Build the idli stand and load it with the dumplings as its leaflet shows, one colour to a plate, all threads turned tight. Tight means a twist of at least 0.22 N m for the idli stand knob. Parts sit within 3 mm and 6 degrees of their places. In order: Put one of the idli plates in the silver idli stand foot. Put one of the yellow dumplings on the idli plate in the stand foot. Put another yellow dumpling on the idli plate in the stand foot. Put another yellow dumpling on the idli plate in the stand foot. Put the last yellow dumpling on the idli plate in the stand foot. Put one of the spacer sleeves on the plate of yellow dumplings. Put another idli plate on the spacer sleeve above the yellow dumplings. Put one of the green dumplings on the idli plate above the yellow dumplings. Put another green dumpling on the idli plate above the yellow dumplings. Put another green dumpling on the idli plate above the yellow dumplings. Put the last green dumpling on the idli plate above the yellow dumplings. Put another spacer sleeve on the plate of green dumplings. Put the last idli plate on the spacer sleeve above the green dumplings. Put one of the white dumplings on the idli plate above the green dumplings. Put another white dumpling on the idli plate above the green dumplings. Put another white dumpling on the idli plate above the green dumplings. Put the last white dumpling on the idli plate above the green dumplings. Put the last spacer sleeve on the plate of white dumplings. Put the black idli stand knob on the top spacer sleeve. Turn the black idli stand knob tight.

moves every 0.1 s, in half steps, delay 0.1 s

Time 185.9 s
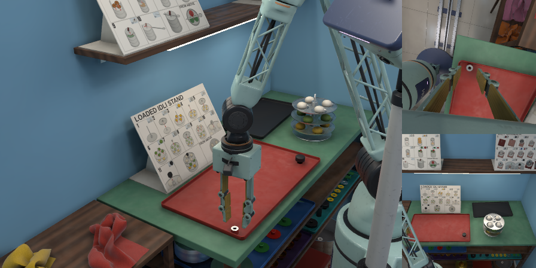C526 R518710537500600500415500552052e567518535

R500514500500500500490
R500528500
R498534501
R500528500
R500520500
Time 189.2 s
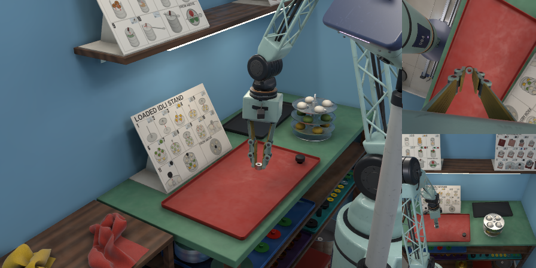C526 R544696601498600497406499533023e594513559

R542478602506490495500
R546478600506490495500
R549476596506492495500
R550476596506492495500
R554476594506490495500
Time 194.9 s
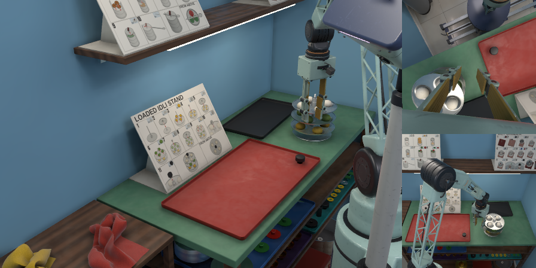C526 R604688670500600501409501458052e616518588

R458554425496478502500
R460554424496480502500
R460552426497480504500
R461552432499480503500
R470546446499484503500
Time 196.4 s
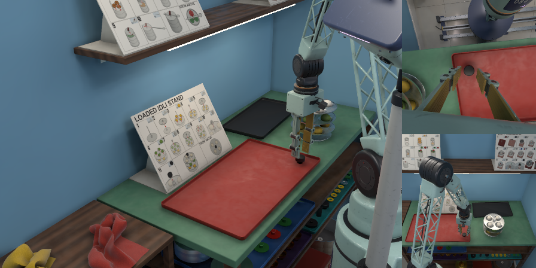C526 R589711643500600500423500436052e605520592

R498530501
R500520500
R500510500
hold
R499502498
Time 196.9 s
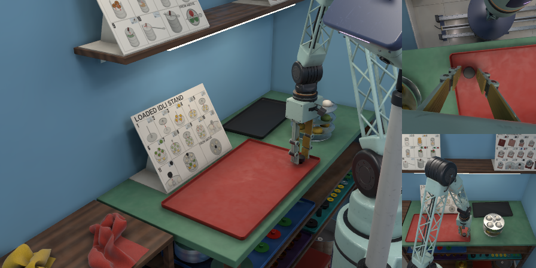C526 R589717643500600500423500436052e603523599

hold
R500500500
R500498500500500500460
R500500500500500500460
R500500500500500500460
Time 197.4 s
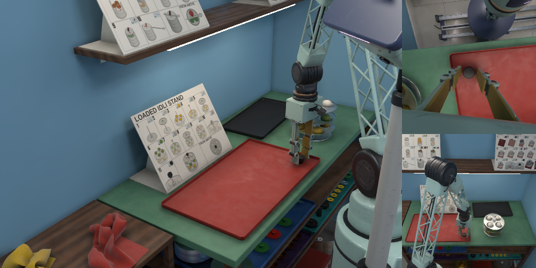C526 R589717643500600500423500436048e603523599

R500500500500500500460
R500500500500500500490
R500500500500500500490
R500500500500500500490
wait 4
R501476502
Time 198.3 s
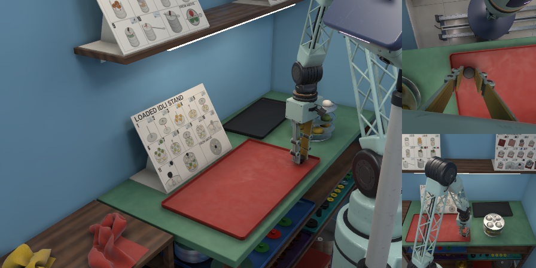C526 R589717643500600500423500436036e603524599

R504450507500498500500
R513432527500488500500
R520430553498478501500
R530432572497472499500
R535440583499468498500
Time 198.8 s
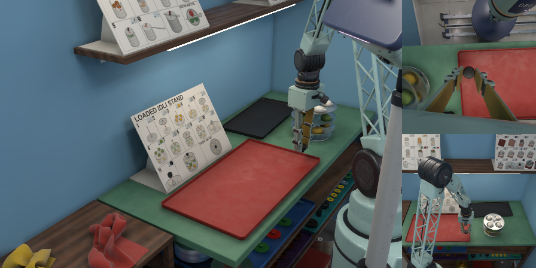C526 R591704649499600500429500429036e609519589

R537446587501466497500
R535446588503466496500
R535446588503466496500
R536446589504466498500
R538446588502466499500
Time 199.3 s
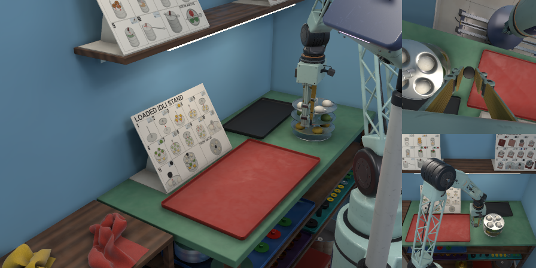C526 R600688671499600499454499411036e614519590

R537446587502466499500
R537446587503466496500
R537446587503466496500
R535448588504466498500
R533454584502468499500
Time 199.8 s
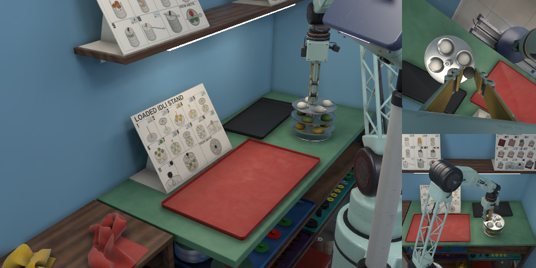C526 R609673693499600499484499401036e619522598

R529472566502474499500
R521494550504480498500
R512506528
R504508512
R501506502
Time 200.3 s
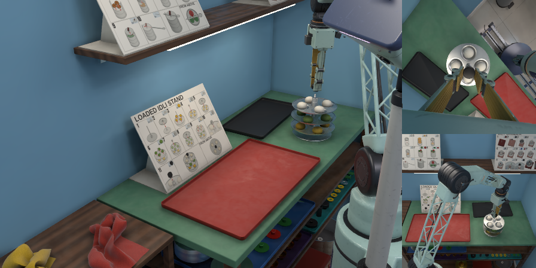C526 R616667709499600499505499400036e621526606

hold
hold
hold
R500502500
R500506500
R500510500
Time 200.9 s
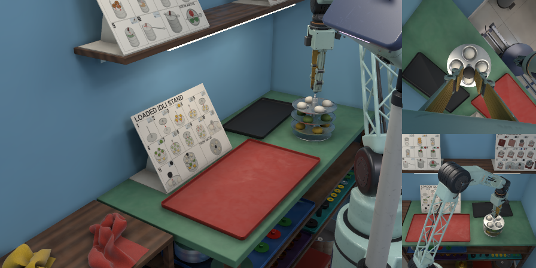C526 R616668709500600500504500400036e621526606

R500510500
R500510500
R500508500
R500510500
R500508500
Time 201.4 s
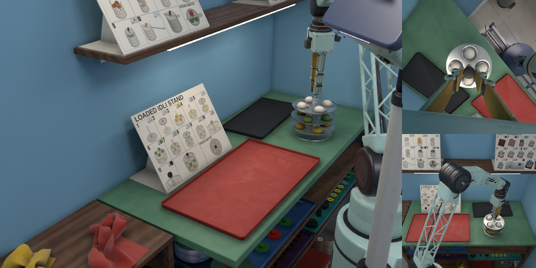C526 R616671709500600500504500400036e621526607

R500510500
R499508498
R499510498
R500508500
R500508500
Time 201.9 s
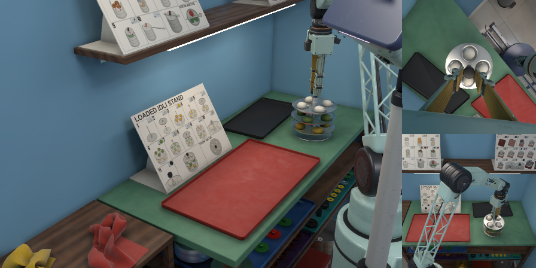C526 R615673709500600500504500400036e621527608

R500500500
hold
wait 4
R500500500500522500500
R500500500500548500500
R500500500500568500500
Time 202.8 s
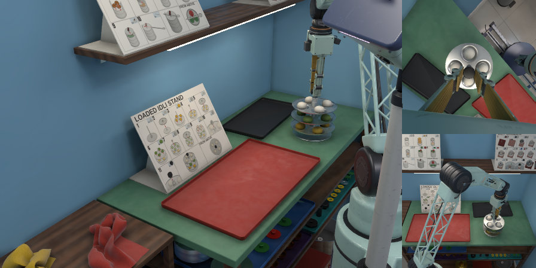C526 R615673709500600500498500400036e621527608

R500500500498576501500
R500500500498580501500
R500500500500580500500
R500500500500580500500
R500500500498582501500
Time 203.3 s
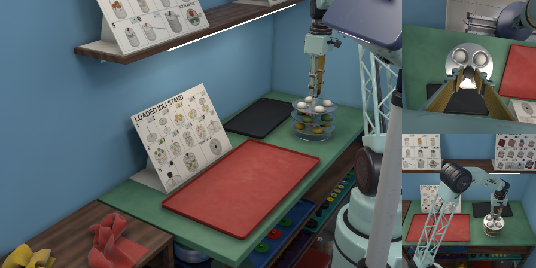C526 R615673709500600500435500424036e621527608

R502500499498582501500
R502500499500580500500
R500500500500580500500
R500500500498582501500
R500500500500582500500
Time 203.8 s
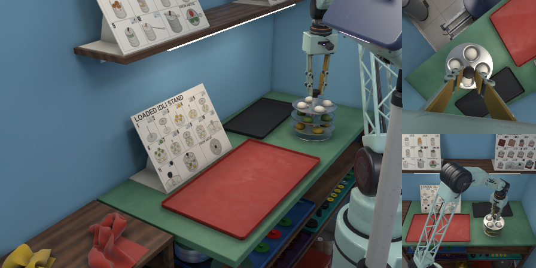C526 R616673709500600500401500490036e621527608

R502500499500580500500
R502500499500580500500
R500500500500582500500
R499500498500582500500
R500500500500580500500
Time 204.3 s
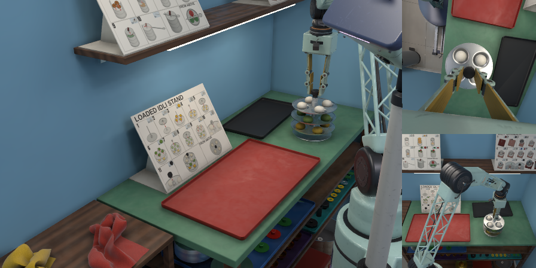C526 R616673709500600500421500561036e621527608

R500500500500580500500
R500500500500582500500
R499500498500582500500
R499500498500580500500
R499500498500580500500
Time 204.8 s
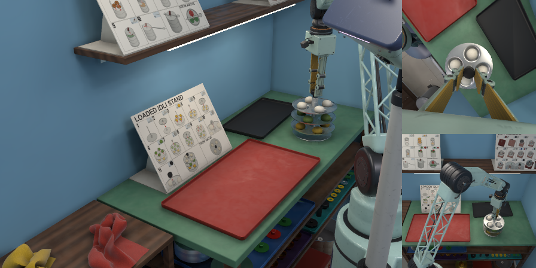C526 R616673709500600500486500599036e621527608

R500500500500582500500
R500500500500582500500
R500500500500580500500
R499500498500580500500
R500500500500580500500
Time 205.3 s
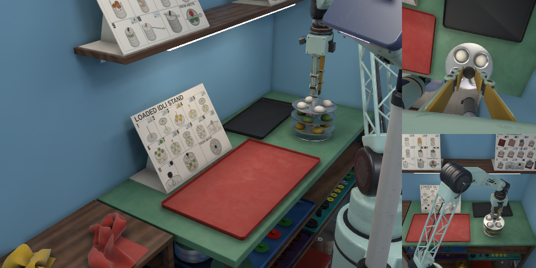C526 R616673709500600500557500582036e621527608

R500500500500572500500
R500500500500558500500
R500500500502534499500
hold
R500500500500502500500
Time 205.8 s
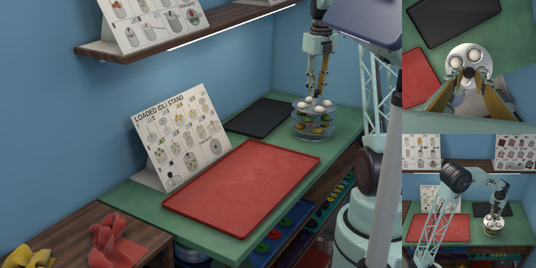C526 R616673709500600500593500537036e621527608

hold
hold
R500500500500500500510
R500500500500496500500
R500500500500476500500
R500500500500452500500
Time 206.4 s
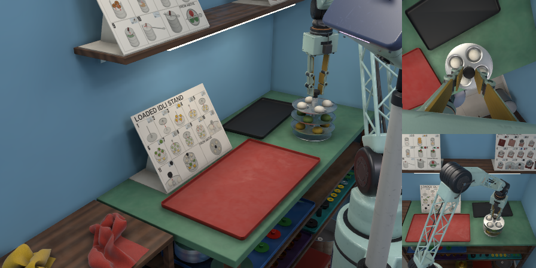C526 R616673709500600500593500538044e621527608

R500500500500434500500
R500500500500424500500
R500500500500418500500
R500500500500418500500
R500500500500418500500
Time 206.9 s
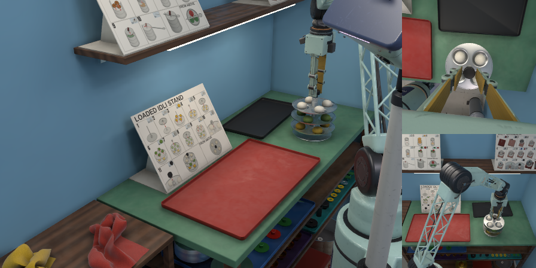C526 R616673709500600500555500584046e621527608

R500500500500418500500
R500500500500418500500
R500500500500418500500
R500500500500418500500
R500500500500418500500
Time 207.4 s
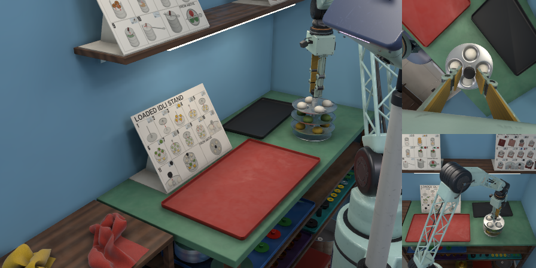C526 R616673709500600500481500598046e621527608

R500500500500418500500
R500500500500418500500
R500500500500418500500
R500500500500420500500
R500500500500420500500
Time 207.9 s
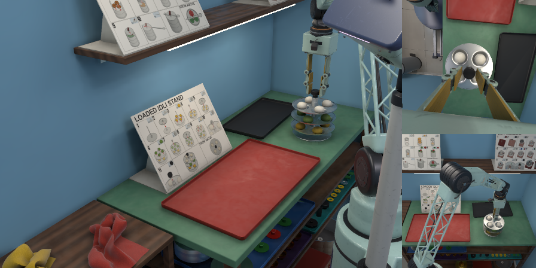C526 R616673709500600500418500557046e621527608

R500500500500418500500
R500500500500418500500
R500500500500418500500
R500500500500418500500
R500500500500418500500
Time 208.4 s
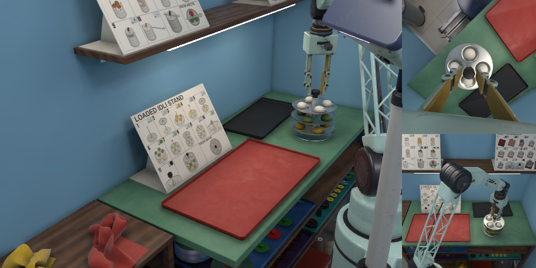C526 R616673709500600500401500484046e621527608

R500500500500418500500
R500500500500418500500
R500500500500418500500
R500500500500418500500
R500500500500420500500
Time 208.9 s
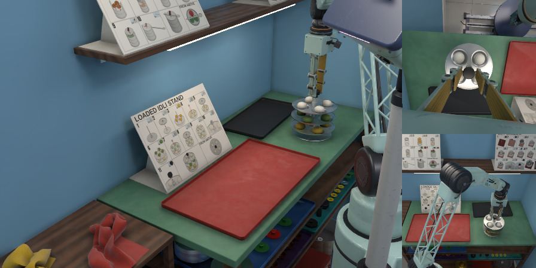C526 R616673709500600500440500420046e621527608

R500500500500420500500
R500500500500418500500
R500500500500418500500
R500500500500418500500
R500500500500418500500
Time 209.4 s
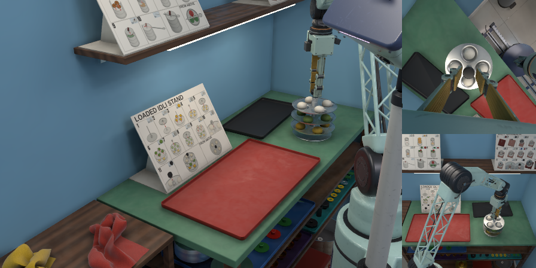C526 R616673709500600500513500401046e621527608

R500500500500418500500
R500500500500420500500
R500500500500420500500
R500500500500420500500
R500500500500430500500
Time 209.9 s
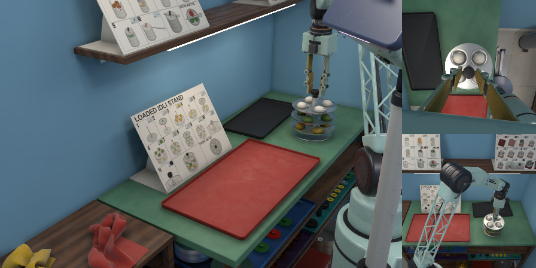C526 R616673709500600500578500437046e621527608

R500500500500446500500
R500500500500470500500
hold
hold
R500500500500502500460
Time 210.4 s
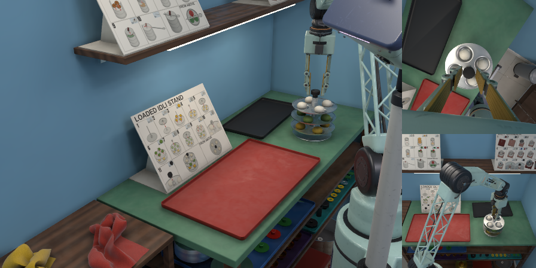C526 R616673709500600500596500474046e620527608

R500500500500506500460
R500500500500526500460
R500500500500548500460
R500500500500566500500
R502500499500578500500
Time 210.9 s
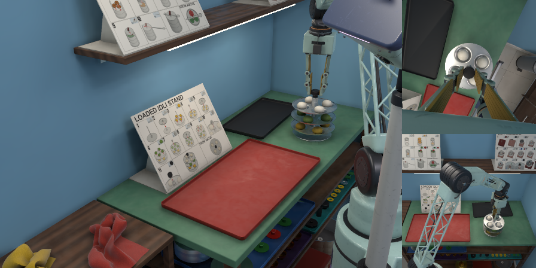C526 R616673709500600500590500456037e620527608

R502500499500582500500
R502500499500582500500
R502500499500582500500
R502500499500582500500
R502500499500582500500
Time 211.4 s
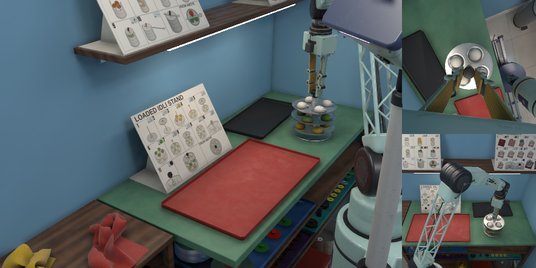C526 R615673709500600500536500407036e621527609

R502500499500582500500
R502500499500582500500
R502500499500582500500
R501500497500582500500
R501500497500582500500
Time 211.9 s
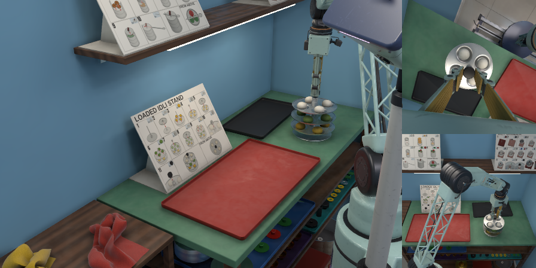C526 R616673709500600500461500408036e621527609

R501500497500582500500
R501500497500582500500
R501500497500582500500
R501500497499582498500
R501500497499582498500
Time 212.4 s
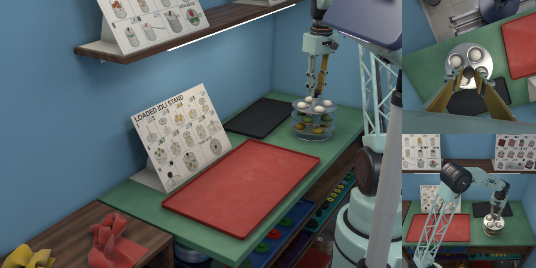C526 R616673709499600500408500461036e621527608

R501500497500582500500
R501500497500582500500
R501500497500582500500
R501500497498582501500
R501500497498582501500
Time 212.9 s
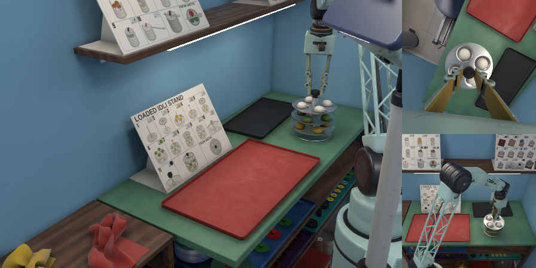C526 R616673709500600501407500536036e621526608

R499500498498582501500
R499500498500582500500
R499500498500582500500
R499500498498582501500
R499500498498582501500
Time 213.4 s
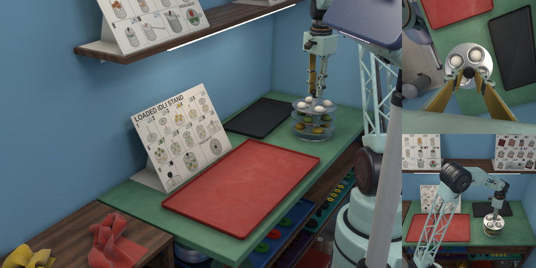C526 R616673709500600501458499591036e621527608

R499500498500582500500
R499500498500582500500
R499500498500582500500
R499500498501582502500
R499500498500582500500
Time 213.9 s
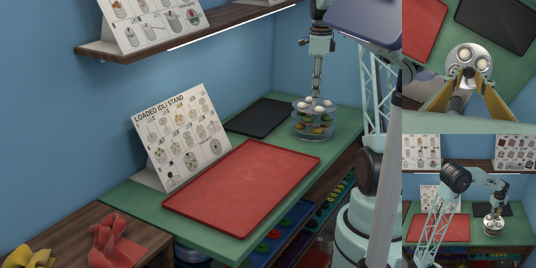C526 R616673709501600500534499594036e620527608

R500500500500582500500
R500500500500580500500
R500500500501570502500
R500500500500554500500
R500500500500530500500
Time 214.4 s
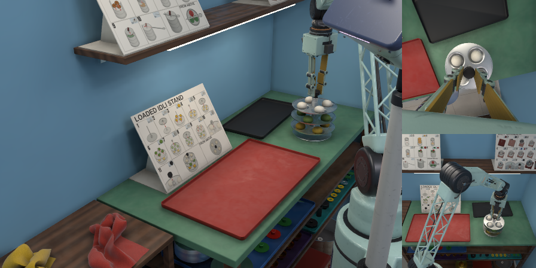C526 R616673709500600500588500547036e621527608

hold
hold
R500500500500500500510
R500500500500494500500
R500500500500474500500
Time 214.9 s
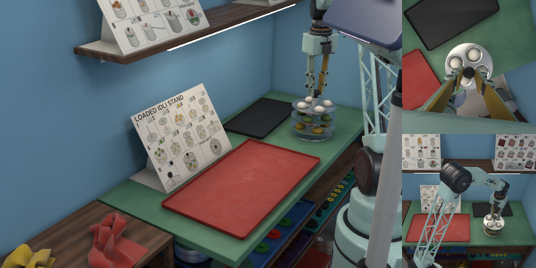C526 R616673709500600500594500535036e621527608

R500500500500452500500
R500500500500434500500
R500500500500424500500
R500500500500418500500
R500500500500416500500
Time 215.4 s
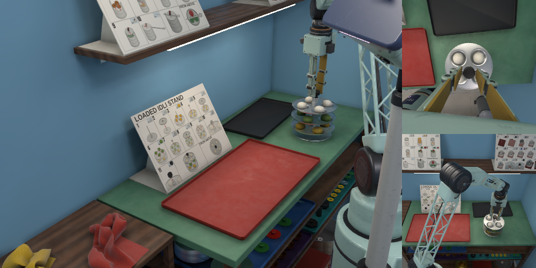C526 R616674709500600500568500574047e621527608

R500500500500418500500
R500500500500418500500
R500500500500418500500
R500500500500418500500
R500500500500418500500
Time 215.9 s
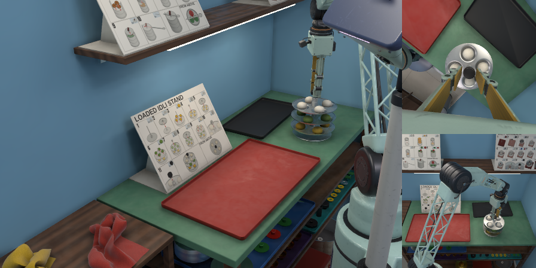C526 R616674709500600500497500600047e621527608

R500500500500418500500
R500500500500418500500
R500500500500418500500
R500500500500418500500
R500500500499418498500
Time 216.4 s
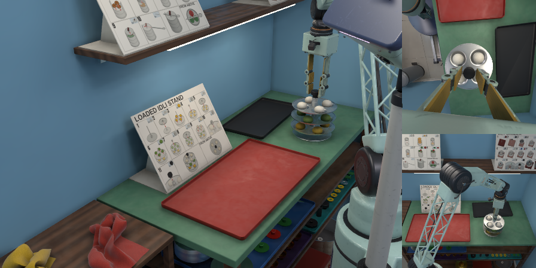C526 R616674709499600500428499569047e621527608

R500500500499418498500
R500500500500418500500
R500500500500418500500
R500500500500418500500
R500500500500418500500
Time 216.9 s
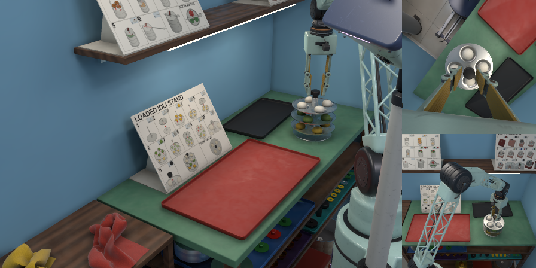C526 R616673709500600500400500499047e621527608

R500500500500418500500
R500500500500418500500
R500500500500418500500
R500500500500418500500
R500500500500418500500
